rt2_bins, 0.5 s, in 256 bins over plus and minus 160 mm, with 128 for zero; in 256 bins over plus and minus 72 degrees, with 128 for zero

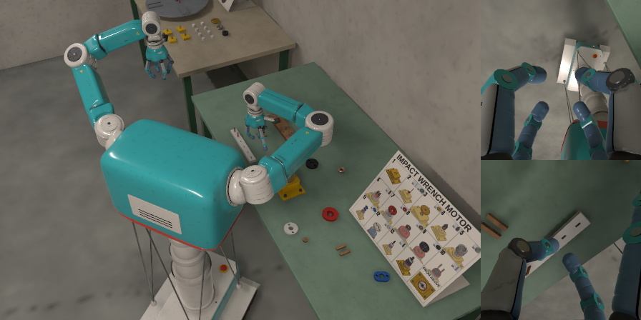R 437 -100 119, 1 -2 -100, -76 65 -2, 10, tips 0 -12 123, 90 0 114, 0 12 123, -96 0 109. L 401 299 331, 0 -1 -100, 82 -57 1, 43, tips 0 28 123, 28 0 123, 0 -28 123, -29 0 123. Base. Camera -716 -613 1329, 61 31 -73, 44 -90 -2

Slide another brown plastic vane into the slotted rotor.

0 167 200 109 129 129 128 234 128 128 128 129 128 127 128 128 128 128 128 128 128 128 128 128 128 128 167 128 128 128 128 128 128 128 128 128 128 128 128 128 128 128
